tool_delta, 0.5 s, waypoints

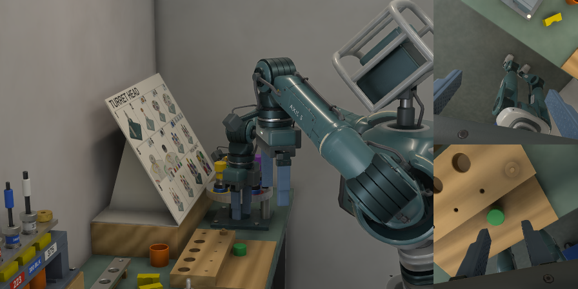R 56 575 1691, 0 100 1, 52 -1 86, 42. L 102 377 1234, 0 100 0, -16 0 99, 110. Base. Camera 1670, 0 23 97, 100 1 0

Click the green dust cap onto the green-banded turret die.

R492478543501500499500 L500500500 B500500500
